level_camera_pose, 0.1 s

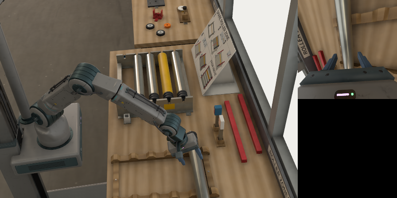R 88 1267 1067, 36 93 3, -93 36 -5, 66. Base. Camera 1367, -4 66 75, 100 7 0
R522817517536593503407536495066 B500500500

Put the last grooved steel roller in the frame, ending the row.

R522818517
